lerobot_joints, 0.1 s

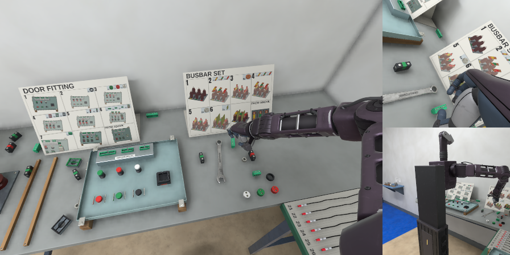R joints 88 49 -134 85 50 -12 46, 542 -256 121, 3 -6 -100, 89 46 0, 17, tips 14 19 91, 14 61 92, 6 37 62, -8 33 56, -18 33 50. Torso joints 816. Base. Head -9 49. Camera 128 -15 715, 65 -10 -75, -15 -99 0
{"j1.pos": 88.5, "j2.pos": 49.5, "j3.pos": -133.6, "j4.pos": 85.5, "j5.pos": 50.0, "j6.pos": -11.7, "j7.pos": 46.5, "grip.pos": 22, "thumb_x.pos": 13.9, "thumb_y.pos": 18.6, "thumb_z.pos": 90.8, "index_x.pos": 13.8, "index_y.pos": 60.8, "index_z.pos": 91.5, "middle_x.pos": 5.7, "middle_y.pos": 36.5, "middle_z.pos": 61.8, "ring_x.pos": -8.1, "ring_y.pos": 33.4, "ring_z.pos": 55.9, "little_x.pos": -17.6, "little_y.pos": 32.9, "little_z.pos": 50.2, "t1.pos": 816.5, "forward.pos": 0.0, "left.pos": 0.0, "turn_left.pos": 0.0, "pan.pos": -8.6, "tilt.pos": 48.8}

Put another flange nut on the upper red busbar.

{"j1.pos": 91.4, "j2.pos": 47.8, "j3.pos": -142.5, "j4.pos": 82.6, "j5.pos": 53.7, "j6.pos": -3.0, "j7.pos": 42.3, "grip.pos": 22, "thumb_x.pos": 14.0, "thumb_y.pos": 18.4, "thumb_z.pos": 90.8, "index_x.pos": 13.9, "index_y.pos": 60.9, "index_z.pos": 91.5, "middle_x.pos": 5.7, "middle_y.pos": 36.6, "middle_z.pos": 61.9, "ring_x.pos": -8.1, "ring_y.pos": 33.4, "ring_z.pos": 55.9, "little_x.pos": -17.4, "little_y.pos": 33.0, "little_z.pos": 50.3, "t1.pos": 816.5, "forward.pos": -0.1, "left.pos": -0.1, "turn_left.pos": 0.0, "pan.pos": -8.6, "tilt.pos": 48.8}
